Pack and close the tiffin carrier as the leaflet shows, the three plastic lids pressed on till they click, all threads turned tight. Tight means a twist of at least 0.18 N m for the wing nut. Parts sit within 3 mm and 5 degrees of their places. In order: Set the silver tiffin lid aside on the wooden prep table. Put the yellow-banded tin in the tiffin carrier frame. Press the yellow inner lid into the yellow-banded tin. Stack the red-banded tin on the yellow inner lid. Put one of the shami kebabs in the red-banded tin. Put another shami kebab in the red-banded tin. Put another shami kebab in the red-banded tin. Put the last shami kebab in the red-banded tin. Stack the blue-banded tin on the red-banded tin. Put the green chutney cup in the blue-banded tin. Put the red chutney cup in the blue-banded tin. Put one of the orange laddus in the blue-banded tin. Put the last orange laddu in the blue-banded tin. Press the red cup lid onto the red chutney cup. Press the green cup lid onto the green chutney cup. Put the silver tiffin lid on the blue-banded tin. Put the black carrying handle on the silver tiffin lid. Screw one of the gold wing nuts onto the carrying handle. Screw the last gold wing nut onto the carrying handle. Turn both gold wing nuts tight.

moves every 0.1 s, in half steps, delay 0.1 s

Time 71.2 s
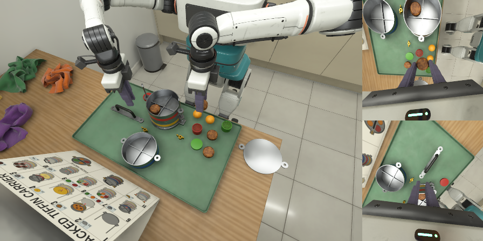C559 R444634355500600500509500600018e425570427 L511622344501600500524500597042e588555347

R396524497500550502500 L410454566500446502500e415464546
R412520498500542502500 L414468562500448502500e417474546
R438516498500528502500 L429502550500456502500e431490536
R462508499500518500500 L447536537500468502500
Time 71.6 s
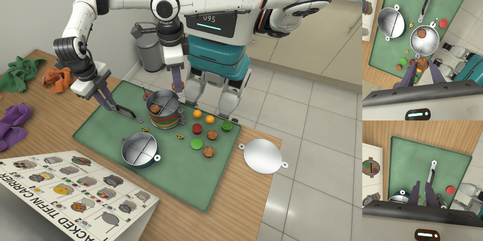C559 R423639355500600500543499590018e422574430 L492614358500600500484500599042e568547357

R484502498 L469562523500480500500
R496500498500502502500 L486578512500490500500
L496584504
R502500500 L500580500
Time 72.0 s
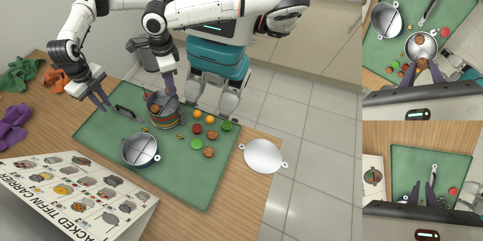C559 R420639354500600500548500588018e422575429 L486628362501600500471501596042e560550359

L500562500
L500540498
L500520500
L500506500
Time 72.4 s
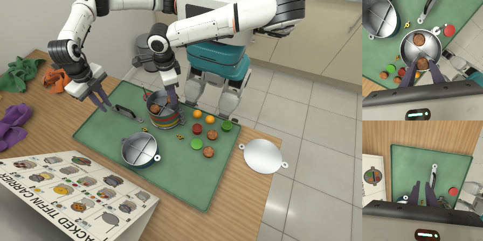C559 R420639354500600500548500588018e422575430 L486640362501600500471500596042e558555356

hold
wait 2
L498508500
L498518500
L498528500
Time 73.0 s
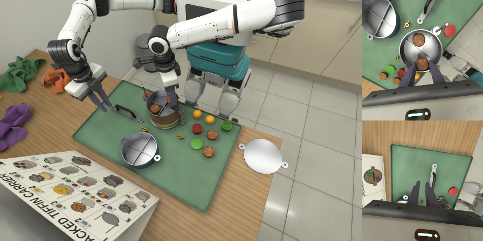C559 R420639355500600500548500588018e422575430 L485641362500600500471500596042e558555356

L500530500
L500524500e496504500
L500516500500500502506e498500500
hold
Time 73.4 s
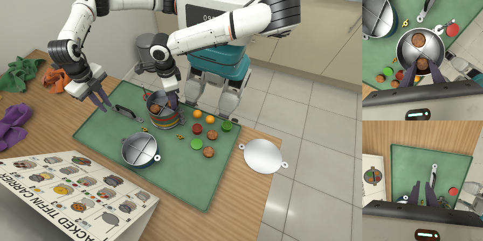C559 R420639354500600500548500588018e422575430 L485647362500600500471500596042e556557355

hold
L500500500
hold
hold
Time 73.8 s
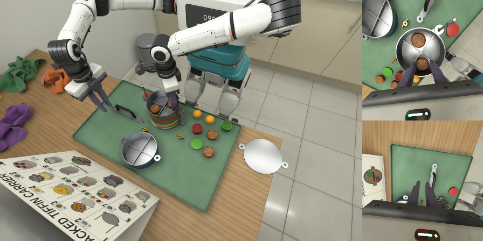C559 R420639354500600500548500588018e422575430 L485648362500600500471500596048e556557355

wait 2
L500484500
L500462500
L500428500
L500400498
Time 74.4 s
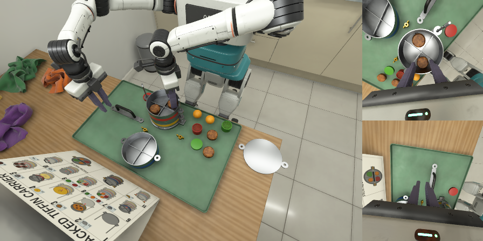C559 R420639354500600500548500588018e422575430 L485642362500600500471500596048e557556355

L504384492500504498500
L512388482502510498504
L527422461502520500500e532482501
L544462439500532500500e542498483
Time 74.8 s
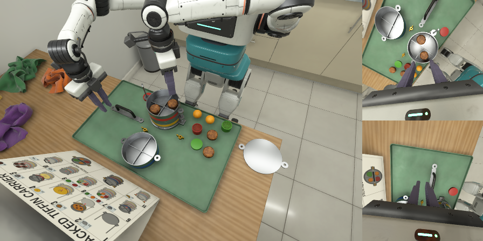C559 R420639355500600500548500588018e422575430 L487618359500600500477500597049e561549358

L558504418500542498500e553518463
L565536406500546500500
L569552402500548500500
L569556404500550500500
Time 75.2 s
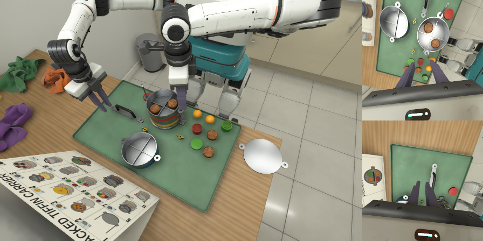C559 R420639354500600500548500588018e422575430 L500621341499600500508500600052e573552351

L567558406500550498500
L564562408498548498500
L554570423498540500500
L540578441500530500500e527540481
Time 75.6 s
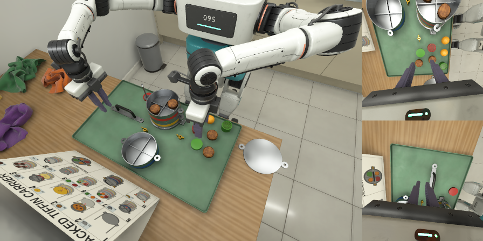C559 R420639354500600500548500588018e422575430 L512632323500600500539500592052e585563343

L525582463500520500500e512536484
L515582476498512500500e506536486
L508566488498506500500e502528490
L504544496
